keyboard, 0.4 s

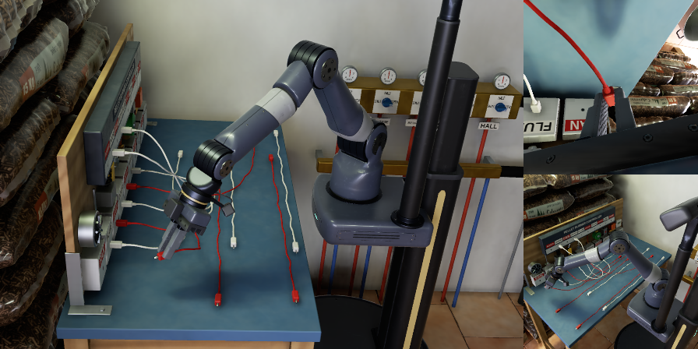R -155 785 1101, -42 86 -29, 56 -1 -83, 13. Base. Camera 900, 3 47 88, 100 -6 0

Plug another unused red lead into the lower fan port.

> a39 f16 w10 e17 x13
